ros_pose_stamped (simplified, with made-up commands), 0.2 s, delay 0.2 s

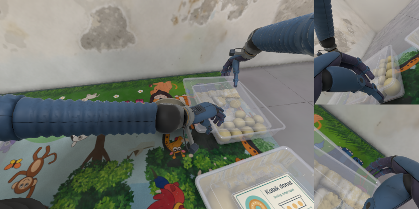R 809 -780 124, -16 12 -98, 98 -8 -17, 116, tips 15 -27 139, 23 111 142, 6 111 142, -10 111 137. L 525 -571 122, 17 -45 -88, -31 82 -48, 33, tips 18 -17 145, 23 -66 142, 6 -65 142, -10 -66 137. Camera 186 -344 572, 74 -6 -67, -12 -99 -5
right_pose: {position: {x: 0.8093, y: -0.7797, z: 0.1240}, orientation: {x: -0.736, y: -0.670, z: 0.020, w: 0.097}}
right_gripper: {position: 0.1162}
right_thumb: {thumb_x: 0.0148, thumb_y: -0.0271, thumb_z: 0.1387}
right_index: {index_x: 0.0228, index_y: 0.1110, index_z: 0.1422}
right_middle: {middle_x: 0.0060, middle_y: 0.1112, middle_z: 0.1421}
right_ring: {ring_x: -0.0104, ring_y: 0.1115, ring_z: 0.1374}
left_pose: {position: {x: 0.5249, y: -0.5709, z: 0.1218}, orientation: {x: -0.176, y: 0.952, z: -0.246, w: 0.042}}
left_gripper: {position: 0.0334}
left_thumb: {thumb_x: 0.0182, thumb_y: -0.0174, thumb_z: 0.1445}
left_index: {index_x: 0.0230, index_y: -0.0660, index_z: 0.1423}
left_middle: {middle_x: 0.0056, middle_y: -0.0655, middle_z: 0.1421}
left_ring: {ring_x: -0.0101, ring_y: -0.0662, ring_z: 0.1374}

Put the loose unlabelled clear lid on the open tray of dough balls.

right_pose: {position: {x: 0.8086, y: -0.7828, z: 0.1221}, orientation: {x: -0.723, y: -0.684, z: 0.021, w: 0.097}}
right_gripper: {position: 0.1086}
right_thumb: {thumb_x: 0.0148, thumb_y: -0.0275, thumb_z: 0.1394}
right_index: {index_x: 0.0239, index_y: 0.1020, index_z: 0.1442}
right_middle: {middle_x: 0.0078, middle_y: 0.1020, middle_z: 0.1430}
right_ring: {ring_x: -0.0097, ring_y: 0.1097, ring_z: 0.1381}
left_pose: {position: {x: 0.5246, y: -0.5843, z: 0.1214}, orientation: {x: -0.169, y: 0.953, z: -0.249, w: 0.043}}
left_gripper: {position: 0.0184}
left_thumb: {thumb_x: 0.0104, thumb_y: -0.0294, thumb_z: 0.1445}
left_index: {index_x: 0.0230, index_y: -0.0655, index_z: 0.1423}
left_middle: {middle_x: 0.0056, middle_y: -0.0656, middle_z: 0.1421}
